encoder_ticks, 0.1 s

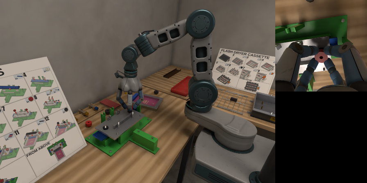R joints 9 -30 6 120 0 55 165, 516 90 106, -1 0 -100, -81 -59 0, 24, tips 0 -21 157, 21 0 157, 0 22 157, -22 0 157. Torso joints 586. Base. Camera 78 683 551, 50 -75 -44, -82 -57 5
2148,1707,2111,3414,2044,2670,3930,24,0,-21,157,21,0,157,0,22,157,-22,0,157,586,0,0,2048

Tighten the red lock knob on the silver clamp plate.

2148,1706,2108,3416,2044,2671,3928,26,0,-23,157,23,0,157,0,24,157,-24,0,157,586,0,0,2048
